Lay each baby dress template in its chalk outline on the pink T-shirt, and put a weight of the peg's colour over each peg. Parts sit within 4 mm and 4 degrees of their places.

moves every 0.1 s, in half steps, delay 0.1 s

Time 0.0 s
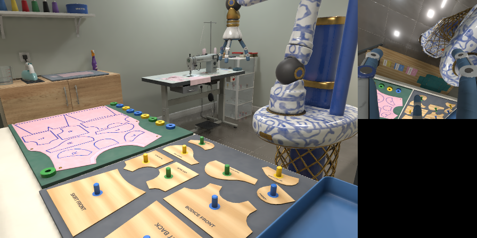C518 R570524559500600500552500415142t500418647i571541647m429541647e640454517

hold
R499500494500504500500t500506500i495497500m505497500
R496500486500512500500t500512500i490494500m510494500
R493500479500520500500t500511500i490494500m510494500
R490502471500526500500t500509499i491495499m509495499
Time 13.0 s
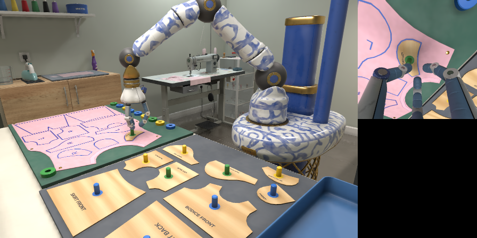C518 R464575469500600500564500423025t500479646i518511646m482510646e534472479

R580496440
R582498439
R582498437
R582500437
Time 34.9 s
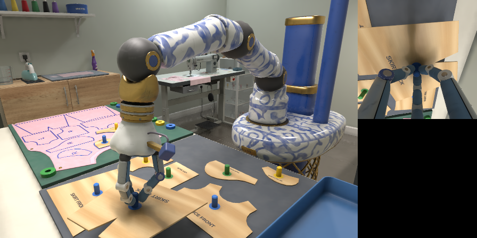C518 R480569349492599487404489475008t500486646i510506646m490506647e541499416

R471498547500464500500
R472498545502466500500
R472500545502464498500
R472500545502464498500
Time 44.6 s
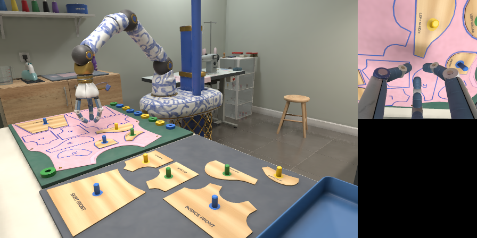C518 R418574481500600499524499403026t500479647i518510647m482510647e448478551

R572500465502490500500
R555500474
R538500480500496500500
R521500489
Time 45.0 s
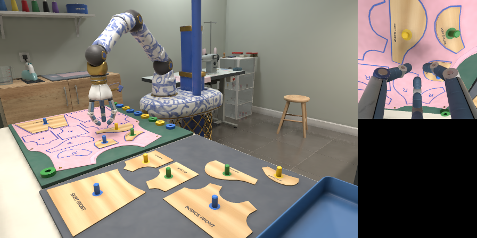C518 R431574475500600500529500404026t500479647i518510647m482510647e453479547

R508500497500498500500
hold
hold
B500501500
R500498500 B500506500
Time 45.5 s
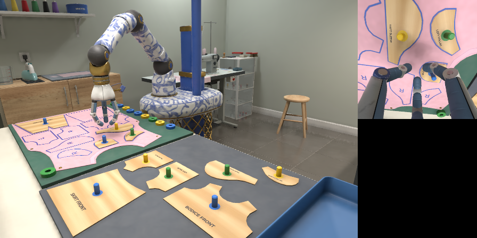C518 R432574475500600500530500405026t500479647i518510647m482510647e454479546

B500513500
B500521500
B500528500
B500535500
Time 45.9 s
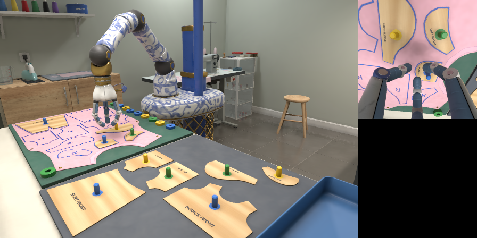C518 R436574470500600500530500405026t500479647i518510647m482510647e459479540

B500540500
B500544500
B500547499
B500549499
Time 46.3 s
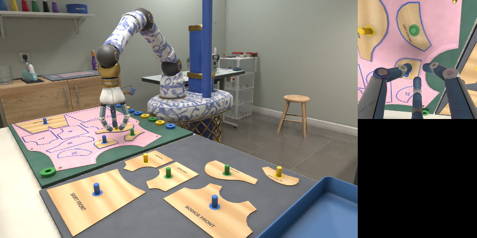C518 R448574456500600500530500405026t500479647i518510647m482510647e471479525

B500550500
B500550500
R500500500 B501548500
B501545500
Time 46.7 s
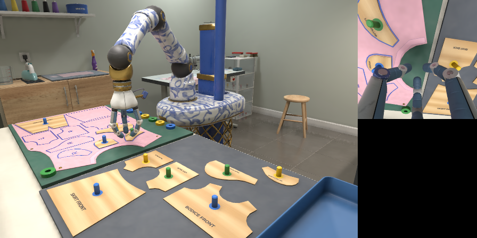C518 R462574439500600500530500405026t500479647i518510647m482510647e485479509

B500541500
B499536500
B500530500
B500523500
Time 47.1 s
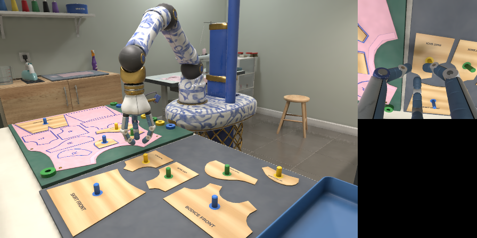C518 R473574426500600500530500405026t500479647i518510647m482510647e496479496

B500515500
B500508500
hold
hold
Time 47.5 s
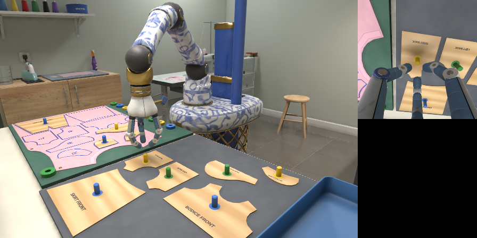C518 R476574421500600500530500405026t500479647i518510647m482510647e498479493

hold
hold
R500502500
R500516500
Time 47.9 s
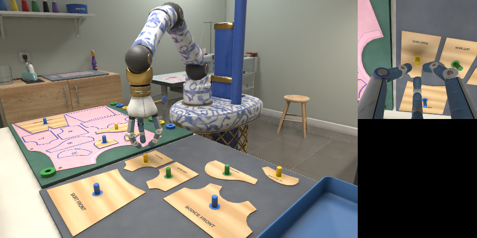C518 R476574421500600500530500405026t500479647i518510647m482510647e498479493

R500534502
R500544502500500498500
R502544500t500503500i497498500m503499500
R502534500t500505500i495497500m505498500
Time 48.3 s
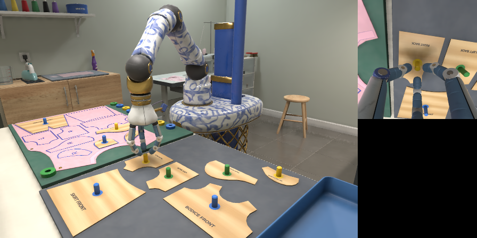C518 R476583421501600500530500405025t500479647i518510647m482510647e497482491

R500518500t500505500
R500508502t500505500i495497500m505497500
Rt500505500i495497500m504497500
Rt500505500i495497500m504497500
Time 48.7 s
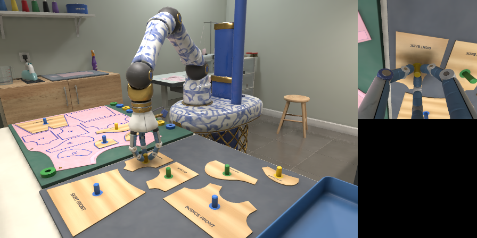C518 R476585421501600500530500405012t500485647i512507647m487507647e496483490

Rt500505500i495497500m505497500
R500496500t500503498i496498497m504498497
R498480500t500505496i492495494m508495494
R496460503500502500500t500508495i489494493m511494493
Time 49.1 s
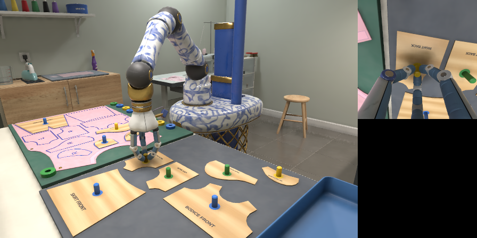C518 R476584421501600500530500405009t500487647i511506647m489507647e497483490

R486444512500508500500t500507496i490494494m510494494
R471438522500516500500m509495495
R449454540500524500500i491495495
R435476552500532500500
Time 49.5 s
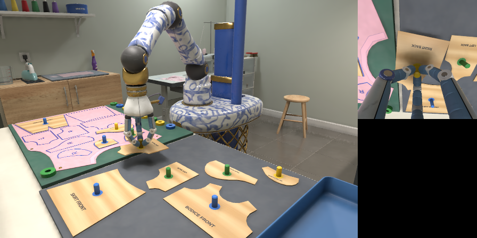C518 R470572426501600500519499402009t500487646i510506646m489506646e496477497

R428490557500536500500
R428496557500536500500
R428500557500536500500
R428498557500536500500
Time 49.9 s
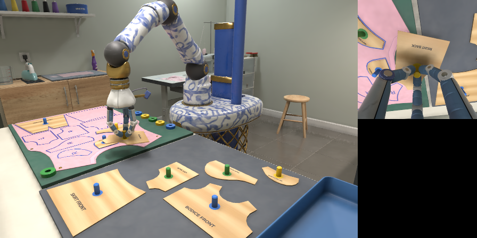C518 R454571439501600499492499400009t500487646i510506646m489506646e492474503

R426498559502536500500
R428500557502536500500
R428500557500536500500
R428500557500536502500
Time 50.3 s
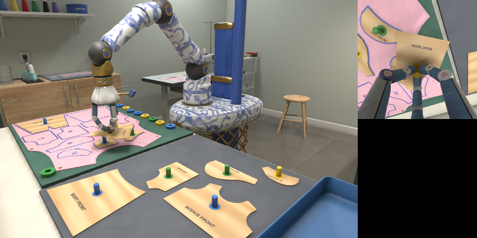C518 R438571452501600499465500406009t500487646i510506646m489506646e487474508

R428500557500536502500
R427500555500536500500
R427498555500536500500
R428498557500536502500
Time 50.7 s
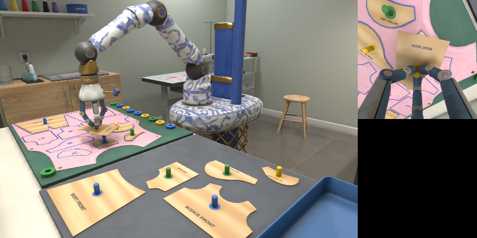C518 R422571464501600499441500420009t500487646i510506646m489506646e481475511

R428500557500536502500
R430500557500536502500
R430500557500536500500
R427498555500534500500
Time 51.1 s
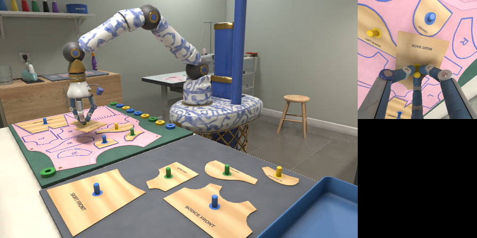C518 R407571477500600499421500439009t500487646i510506646m489506646e474480514

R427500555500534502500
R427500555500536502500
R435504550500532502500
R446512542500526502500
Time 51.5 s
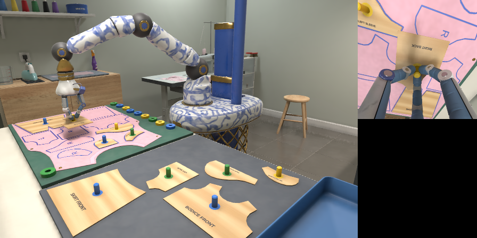C518 R391571489500600499408500461009t500487646i510506646m489506646e465487517

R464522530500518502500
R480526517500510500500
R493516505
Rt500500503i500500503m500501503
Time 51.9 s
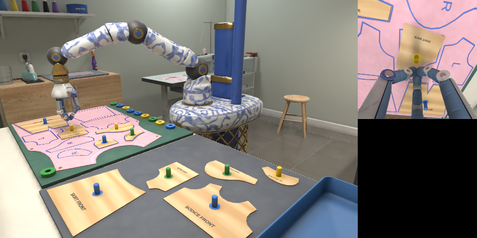C518 R386576493500600499405500470000t500491644i506503644m493503644e461492518

R502500500
Rt500501502i499500502m501500502
Rt500496500i504503500m496502500
R509496495t500491500i509505500m492505500
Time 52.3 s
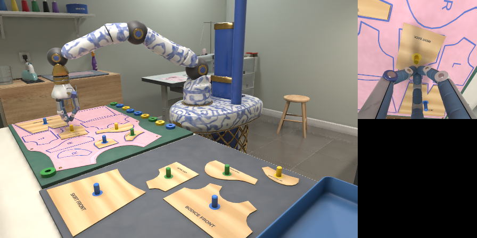C518 R386576493500600499405500470002t500490647i507504647m492504647e461492518

R517494491t500489500i511506500m490506500
R515494494i509505500
hold
R500500500
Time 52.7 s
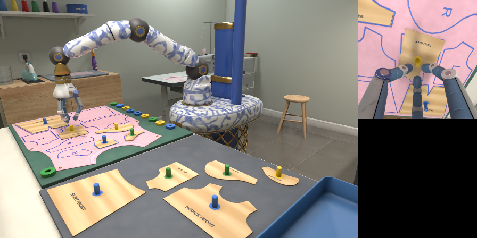C518 R389575492500600499405500470024t500480647i518510647m483510647e463490518

hold
R500504500
R500528498500502500500
R500550498500502498500t500504500i497499500m503498500
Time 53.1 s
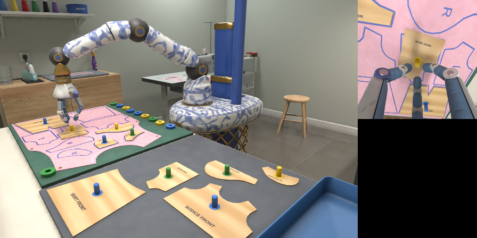C518 R388578492500600499405500470025t500479647i518510647m482510647e462491517

R498542498t500506500i495497500m505497500
R498522500
Rt500506500i495497500m505497500
R502502500t500506500i495497500m505497500
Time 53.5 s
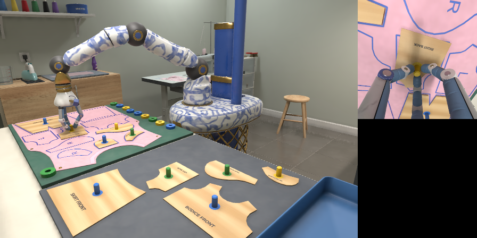C518 R388584492501600499404501471014t500486647i514508647m487508647e461494517

Rt500506500i495497500m505497500
Rt500502499i498499499m502499499
R500498500t500504497i494497496m506497496
R500484500t500507495i490494493m510494493
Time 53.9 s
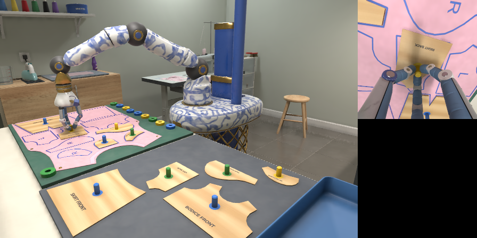C518 R388584492501600499404501471010t500488647i512507647m488507647e461494517

R498464500t500508496i489494494m511494494
R496446503500496500500i490494495m510494495
R495440505500490500500
R493464505500482500500
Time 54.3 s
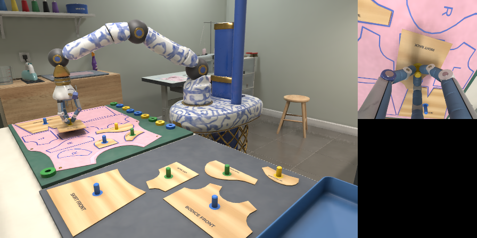C518 R388573492501600499406500467008t500488647i511506647m489506647e462490518

R491494505500478498500
R491518505500484498500
R495526505500492500500
R500518502
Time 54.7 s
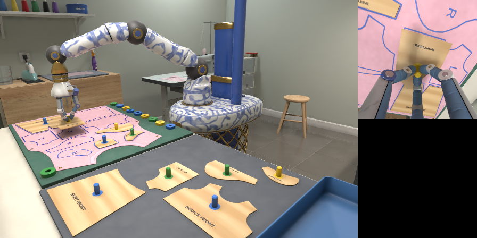C518 R386575493501600499410501456008t500488647i511506647m489506647e460493519

hold
hold
hold
R500522500500502500500
R502542498500504500500t500506497i493496496m507496496
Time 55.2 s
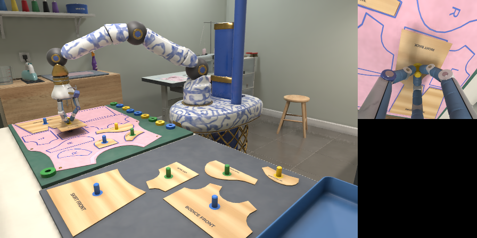C518 R386576493501600499410500456008t500488647i511506647m489506647e460493519

R502538498500504500500t500502499i497499499m503499499
R502520500t500499500i501500500m499500500
R502508502t500499500i501501500m499501500
R500502500t500498500i502501500m498501500
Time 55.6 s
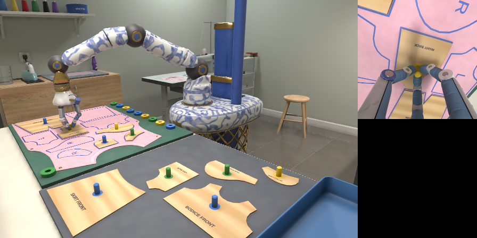C518 R386584493501600499409501458011t500487647i513507647m488507647e459495518

Rt500498500m498501500
Rt500494500i504503500m495502500
Rt500493500i505503500m495503500
R500498500
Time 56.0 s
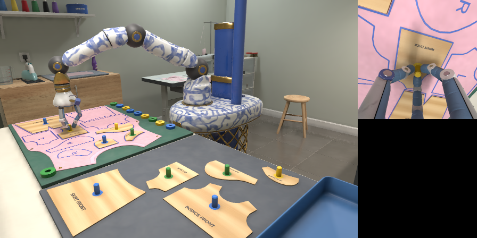C518 R386584493501600499409501458018t500483647i515509647m485508647e459495518

R502482500
R506464497
R526458486
R550464470500498500500
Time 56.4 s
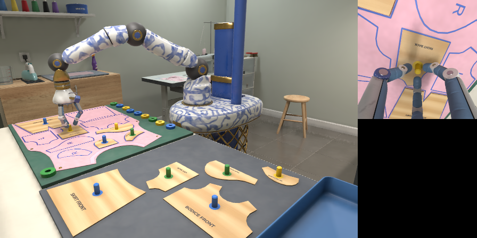C518 R388579492501600499409500458026t500479647i518511647m482510647e462491518

R574476457
R587490449500498500500
R593496444
R593498444500498500500
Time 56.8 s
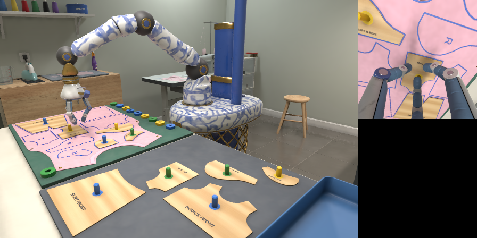C518 R404575482500600499410500457026t500479647i519511647m482510647e474479514

R593500444
R593500446500496498500
R593498444
R593498444
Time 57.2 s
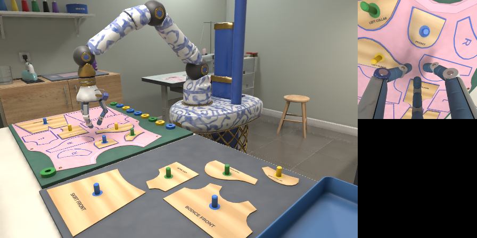C518 R425575470500600499411500455026t500479647i519511647m482510647e485473511

R593500444500498500500
R593500446500496500500
R593498444
R591500444500498498500
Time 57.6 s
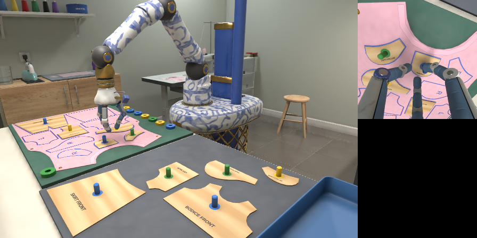C518 R445574457500600500412500453026t500479647i519511647m482510647e495469507

R591500444
R593500444500498500500
R593500444500496500500
R591500444
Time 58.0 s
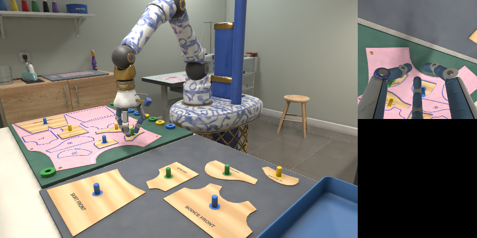C518 R465575445500600500412500452026t500479647i519511647m482510647e504469502

R591498444
R593498444500498500500
R593500444500496500500
R593500444
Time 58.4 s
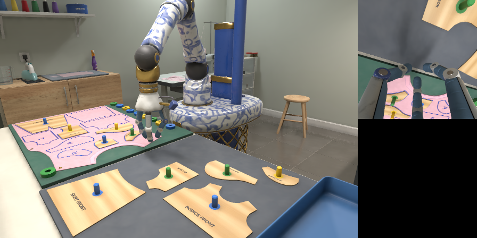C518 R486574432500600501413500450026t500479647i519511647m482510647e512471497

R593500444498498498500
R593500446
R593500444498496500500
R593500444
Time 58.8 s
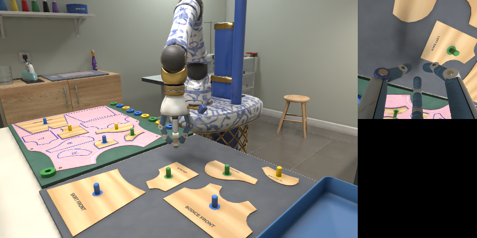C518 R506574420500600500414500449026t500479647i519511647m482510647e520475490

R591500444500498500500
R591500444500498500500
R585502447
R576502454498498498500
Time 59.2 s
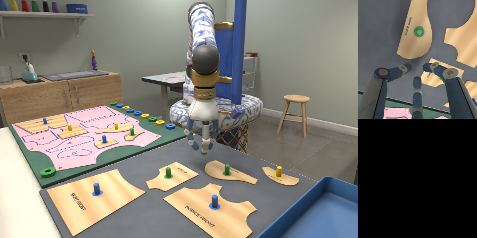C518 R526574407499600501415500447026t500479647i519511647m482510647e529484482

R554508468
R535512479498498500500
R519510489
R506504497
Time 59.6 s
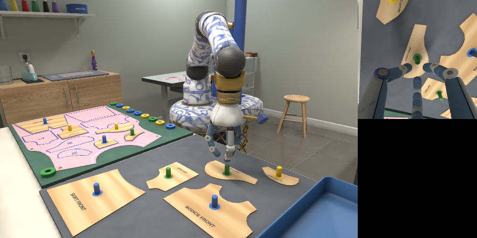C518 R537576401499600500416500446026t500479647i519511647m482510647e533490478

R500500500
hold
R500500500
R498522500502500498500
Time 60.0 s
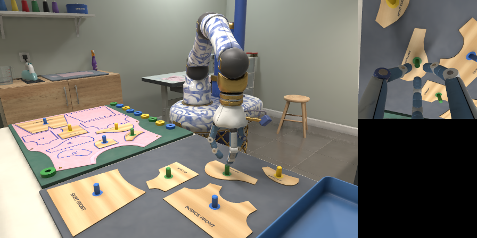C518 R537577400499600500416499446026t500479647i519511647m482510647e533490478

R498548500501500496500t500502500i498499500m502499500
R498546500t500506500i495497500m505497500
R498526500
R500510500t500506500i495497500m505497500
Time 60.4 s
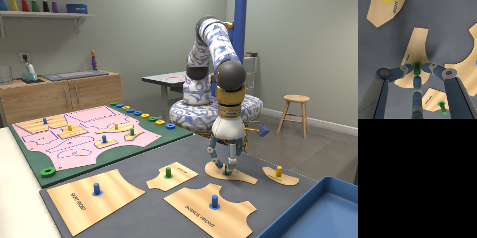C518 R537585400501600501416501446018t500484647i515509647m485509647e532493476

Rt500506499i494497499m506497499
Rt500506500i495497500m506497500
Rt500501500i495497500m501499500
Rt500503498i495497497m505497497
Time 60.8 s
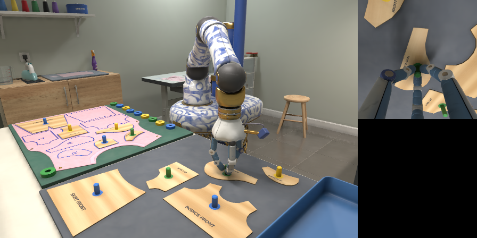C518 R537585400501600500416501446010t500487648i512507648m488507648e532493476

R498484500t500506496i491495494m509494494
R498464502t500509495i490494493m511493493
R485446508500504500500t500508496m510494494
R468440513500510500500
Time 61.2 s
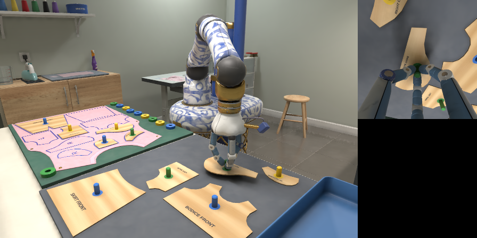C518 R536579401501600500415501447008t500488646i511506647m489506647e532490478

R443450525500518500500i491495495
R420468536500526500500
R409484540500530500500
R405496540502532500500
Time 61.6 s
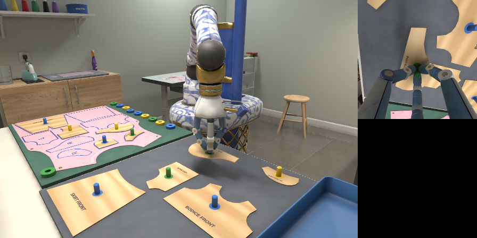C518 R520571408501600499407501463008t500488646i511506647m489506647e525480485

R405500542502532500500
R403500543500530500500
R405498542500530500500
R405500542500530500500
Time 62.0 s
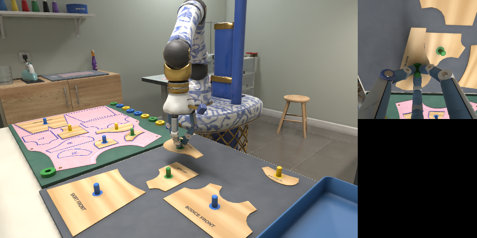C518 R499571417502600499401502486008t500488646i511506647m489506647e518476490

R407498542500530500500
R405498542502532502500
R407500540502532502500
R407500540500530500500e473500508
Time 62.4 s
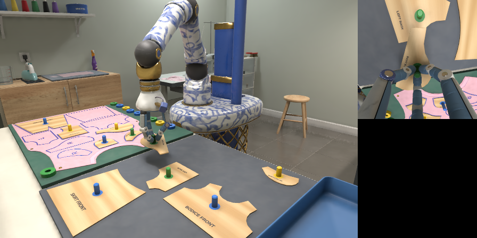C518 R479571426501600500401501510008t500488646i511506647m489506647e511474493

R405498542500530500500
R405498540500530502500
R405500540500530502500
R407500542500530500500
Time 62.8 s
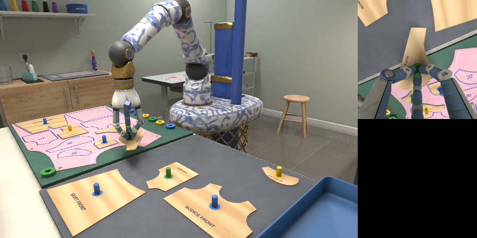C518 R458571435501600499405501532008t500488646i511506647m489506647e503475495

R407500542500532500500
R405500540500532502500
R405500540500530502500
R405498542500530502500
